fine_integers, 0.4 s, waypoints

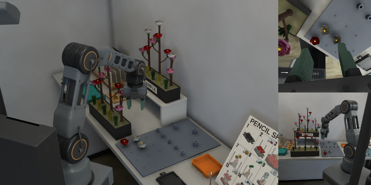R 467 -80 995, 0 0 -100, 25 -97 0, 48. Camera -777 -683 1816, 79 37 -48, 41 -91 -3
46728,-8020,99474,-31151,-3903,-15,4780

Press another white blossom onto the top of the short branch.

41025,-12866,86683,-31205,-3576,-24,4780
